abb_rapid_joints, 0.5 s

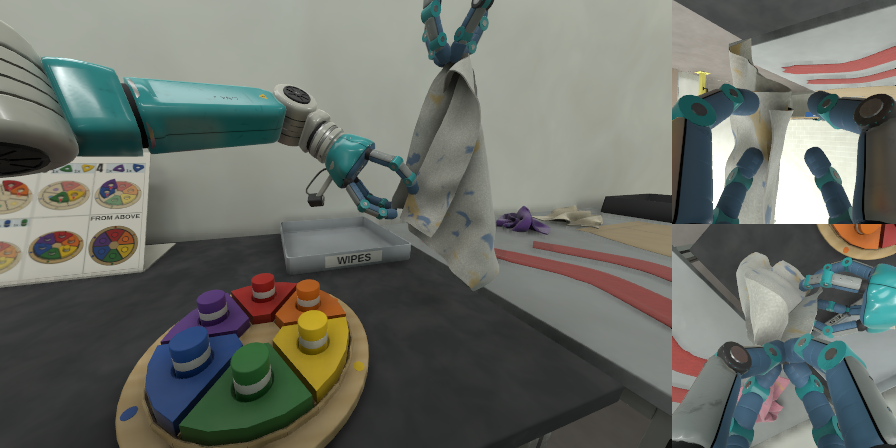R joints 120 52 -85 80 121 -100 37, 472 -163 367, 0 0 -100, 95 30 0, 0, tips 0 -5 122, 7 0 122, 0 9 122, -12 0 123. L joints 82 13 -54 51 -62 70 70, 508 -127 189, -26 -78 -57, 80 16 -58, 48, tips 0 30 123, 31 0 123, 0 -31 123, -31 0 123. Torso joints 402. Base. Camera 171 -6 242, 96 -6 -27, -7 -100 0
T_ROB_R: MoveAbsJ [120.0,51.7,-84.9,80.2,121.3,-100.1,37.4], vmax, fine, tool0;
T_ROB_R: g_MoveTo 0.5;
T_ROB_R: Set_thumb [0.0,-5.1,122.4];
T_ROB_R: Set_index [6.6,0.0,122.0];
T_ROB_R: Set_middle [0.0,8.7,121.6];
T_ROB_R: Set_ring [-12.0,0.0,122.8];
T_ROB_L: MoveAbsJ [82.2,12.9,-54.4,51.1,-62.3,69.7,70.5], vmax, fine, tool0;
T_ROB_L: g_MoveTo 47.9;
T_ROB_L: Set_thumb [0.0,30.2,123.3];
T_ROB_L: Set_index [31.0,0.0,123.3];
T_ROB_L: Set_middle [0.0,-31.2,123.0];
T_ROB_L: Set_ring [-30.9,0.0,123.3];
Set_torso [402.1];
Set_base [0.0,0.0,0.0];

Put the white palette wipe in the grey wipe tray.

T_ROB_R: g_MoveTo 0.0;
T_ROB_R: Set_thumb [0.0,11.1,111.4];
T_ROB_R: Set_index [-16.1,0.0,105.4];
T_ROB_R: Set_middle [0.0,-12.8,106.8];
T_ROB_R: Set_ring [12.2,0.0,106.8];
T_ROB_L: MoveAbsJ [82.3,12.8,-54.4,51.0,-62.3,69.7,70.4], vmax, fine, tool0;
T_ROB_L: g_MoveTo 30.6;
T_ROB_L: Set_thumb [0.0,20.6,123.3];
T_ROB_L: Set_index [21.9,0.0,123.3];
T_ROB_L: Set_middle [0.0,-22.1,123.0];
T_ROB_L: Set_ring [-21.8,0.0,123.3];
